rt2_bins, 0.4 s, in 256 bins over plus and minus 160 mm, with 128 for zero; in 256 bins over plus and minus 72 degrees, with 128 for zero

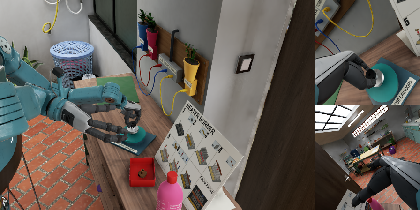R 508 -108 449, 92 30 -25, 31 -95 -3, 96, tips 15 -12 123, 21 106 124, 4 106 125. L 543 345 102, 0 0 -100, -75 -66 -1, 17, tips 15 -23 124, 15 -66 126, 7 -43 74. Base. Camera 559 -697 877, 7 84 -54, 100 -6 5

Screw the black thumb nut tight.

0 128 128 128 128 128 128 0 128 128 128 128 128 128 128 128 128 128 128 128 128 128 117 254 130 109 120 132 146 119 128 128 125 128 128 128
